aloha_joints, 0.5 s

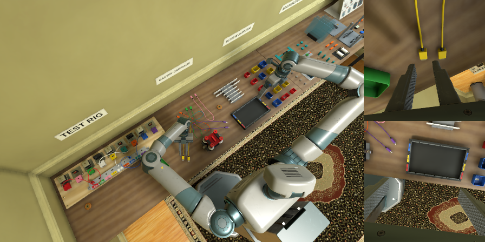R joints -5 124 15 113 125 -85 27, 438 -460 403, 0 0 -100, 0 -100 0, 128. L joints 86 18 -108 91 105 -98 36, 490 131 63, -45 33 -83, -59 -81 0, 31. Torso joints 693. Base. Camera 245 324 1353, 32 -24 -92, -59 -81 0
[1.495, 0.319, -1.879, 1.587, 1.841, -1.717, 0.633, 0.24, -0.087, 2.164, 0.269, 1.969, 2.175, -1.480, 0.476, 1.00, 0.693, 0.000, 0.000, 0.000]

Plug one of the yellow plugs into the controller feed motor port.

[1.453, 0.321, -1.897, 1.590, 1.794, -1.693, 0.604, 0.24, -0.087, 2.164, 0.269, 1.969, 2.175, -1.480, 0.476, 1.00, 0.693, 0.000, 0.000, 0.000]
